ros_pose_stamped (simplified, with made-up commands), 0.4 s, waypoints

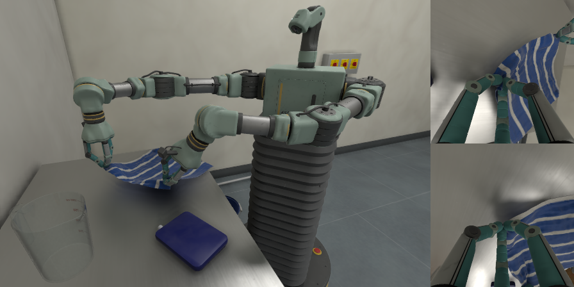R 557 -555 64, 0 0 -100, -69 72 0, 0, tips 0 -7 146, 9 6 147, -5 2 146. L 543 -302 65, 12 -57 -81, 7 -81 58, 0, tips 0 8 147, 12 -1 147, -5 -1 147. Camera 1023 77 446, -83 -39 -41, -42 91 0
right_pose: {position: {x: 0.5570, y: -0.5555, z: 0.0639}, orientation: {x: -0.373, y: 0.928, z: 0.002, w: 0.001}}
right_gripper: {position: 0.0000}
right_thumb: {thumb_x: 0.0000, thumb_y: -0.0070, thumb_z: 0.1457}
right_index: {index_x: 0.0087, index_y: 0.0059, index_z: 0.1465}
right_middle: {middle_x: -0.0047, middle_y: 0.0017, middle_z: 0.1458}
left_pose: {position: {x: 0.5434, y: -0.3024, z: 0.0651}, orientation: {x: 0.950, y: 0.052, z: 0.045, w: 0.305}}
left_gripper: {position: 0.0001}
left_thumb: {thumb_x: 0.0000, thumb_y: 0.0077, thumb_z: 0.1473}
left_index: {index_x: 0.0116, index_y: -0.0014, index_z: 0.1470}
left_middle: {middle_x: -0.0045, middle_y: -0.0015, middle_z: 0.1469}

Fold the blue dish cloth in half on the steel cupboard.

right_pose: {position: {x: 0.5317, y: -0.5785, z: 0.0924}, orientation: {x: -0.404, y: 0.915, z: 0.003, w: 0.000}}
right_gripper: {position: 0.0292}
right_thumb: {thumb_x: 0.0000, thumb_y: 0.0151, thumb_z: 0.1307}
right_index: {index_x: -0.0216, index_y: -0.0119, index_z: 0.1217}
right_middle: {middle_x: 0.0242, middle_y: -0.0141, middle_z: 0.1207}
left_pose: {position: {x: 0.5478, y: -0.3267, z: 0.0910}, orientation: {x: 0.938, y: 0.009, z: 0.101, w: 0.332}}
left_gripper: {position: 0.0340}
left_thumb: {thumb_x: 0.0000, thumb_y: -0.0189, thumb_z: 0.1295}
left_index: {index_x: -0.0231, index_y: 0.0131, index_z: 0.1202}
left_middle: {middle_x: 0.0255, middle_y: 0.0148, middle_z: 0.1196}
